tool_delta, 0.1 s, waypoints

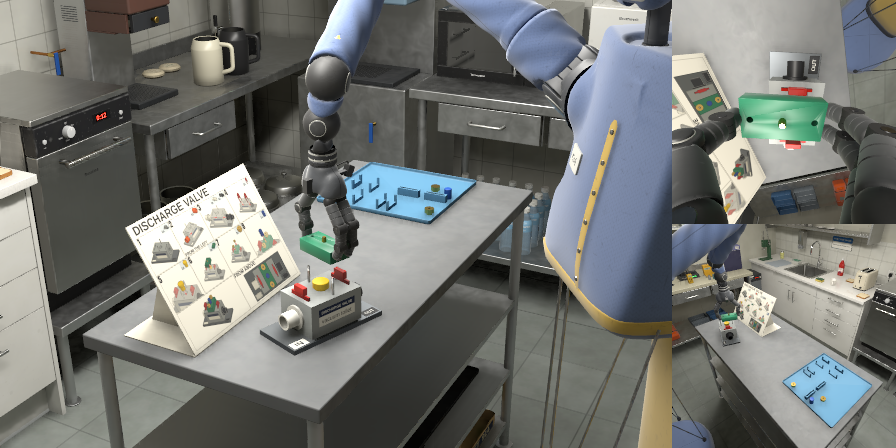R -40 840 1811, 0 100 0, 64 0 -77, 98, tips 0 -63 177, 15 58 178, -15 58 178. Base. Camera 1025, -1 40 91, 100 2 0

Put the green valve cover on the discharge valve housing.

R469522501499500502486t500522499i500483499m500483499 B500500500
